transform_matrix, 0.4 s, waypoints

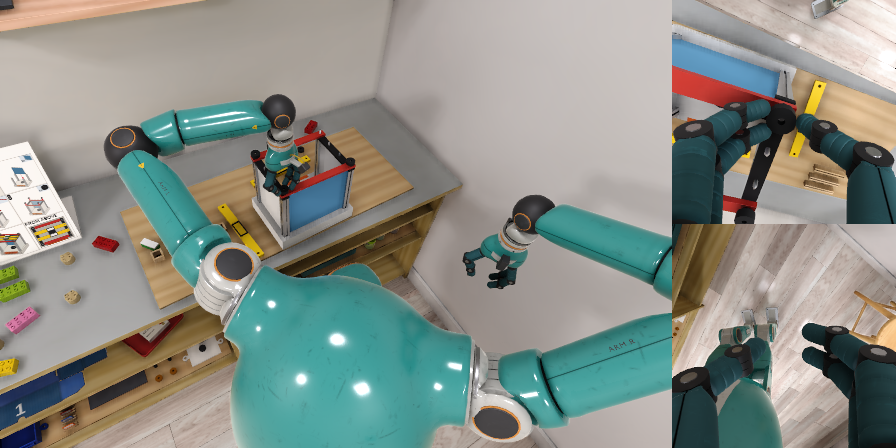R 298 -242 265, 3 1 -100, -6 -100 -1, 31, tips 0 -25 145, 12 23 147, -12 23 147. L 372 290 265, 0 -1 -100, -93 36 0, 21, tips 0 19 145, 12 -20 146, -12 -18 146. Base. Camera -240 -3 1001, 59 13 -79, 32 -94 8
right matrix: 0.998 -0.061 0.026 0.298 -0.061 -0.998 0.012 -0.242 0.025 -0.013 -1.000 0.265; gripper: 0.031; thumb: 0.000 -0.025 0.145; index: 0.012 0.023 0.147; middle: -0.012 0.023 0.147
left matrix: -0.360 -0.933 -0.003 0.372 -0.933 0.360 -0.007 0.290 0.007 0.001 -1.000 0.265; gripper: 0.021; thumb: 0.000 0.019 0.145; index: 0.012 -0.020 0.146; middle: -0.012 -0.018 0.146
base: 0.000 0.000 0.000

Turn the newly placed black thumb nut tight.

right gripper: 0.030; thumb: 0.000 -0.024 0.145; index: 0.012 0.023 0.146; middle: -0.012 0.023 0.146
left matrix: 0.546 -0.838 -0.006 0.372 -0.838 -0.546 -0.003 0.289 -0.001 0.006 -1.000 0.272; gripper: 0.027; thumb: 0.000 0.023 0.145; index: 0.012 -0.021 0.146; middle: -0.012 -0.022 0.146
